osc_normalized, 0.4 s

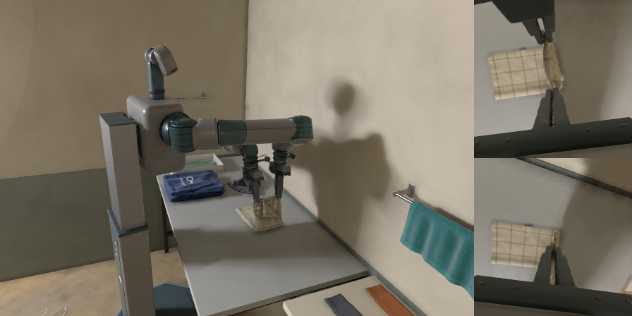R 591 -177 162, -7 -12 -99, -9 -99 12, 9. L 468 -162 161, 12 -14 -98, -11 -99 12, 4. Base. Camera -331 -1260 900, 49 79 -36, 85 -52 2

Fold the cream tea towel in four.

[0.022, 0.237, -0.179, -0.116, 0.001, 0.013, 0.91, 0.021, 0.236, -0.179, -0.109, 0.011, -0.017, 1.00, 0.000, 0.000, 0.000]
